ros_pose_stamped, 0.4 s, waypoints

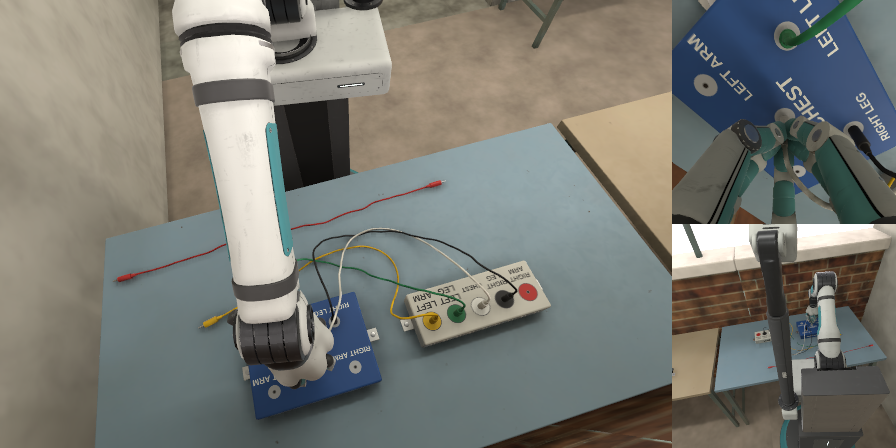R 660 -2 909, 1 0 -100, -14 99 0, 4, tips 0 -7 147, 10 -2 149, 6 9 146, -7 10 146, -9 -2 147. Base. Camera 731 74 1522, -46 0 -89, 9 99 -5
pose: {position: {x: 0.6597, y: -0.0016, z: 0.9087}, orientation: {x: -0.069, y: 0.998, z: 0.001, w: 0.004}}
gripper: {position: 0.0040}
thumb: {thumb_x: 0.0000, thumb_y: -0.0073, thumb_z: 0.1466}
index: {index_x: 0.0100, index_y: -0.0017, index_z: 0.1487}
middle: {middle_x: 0.0056, middle_y: 0.0089, middle_z: 0.1460}
ring: {ring_x: -0.0072, ring_y: 0.0097, ring_z: 0.1463}
little: {little_x: -0.0094, little_y: -0.0023, little_z: 0.1471}
base: {forward: 0.0000, left: 0.0000, turn_left: 0.000}

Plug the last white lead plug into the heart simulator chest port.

pose: {position: {x: 0.6589, y: -0.0014, z: 0.8912}, orientation: {x: -0.069, y: 0.998, z: 0.002, w: 0.002}}
gripper: {position: 0.0000}
thumb: {thumb_x: 0.0000, thumb_y: -0.0013, thumb_z: 0.1436}
index: {index_x: -0.0020, index_y: 0.0003, index_z: 0.1417}
middle: {middle_x: 0.0016, middle_y: 0.0019, middle_z: 0.1420}
ring: {ring_x: -0.0022, ring_y: 0.0027, ring_z: 0.1423}
little: {little_x: -0.0005, little_y: -0.0003, little_z: 0.1421}
base: {forward: 0.0002, left: 0.0001, turn_left: 0.000}
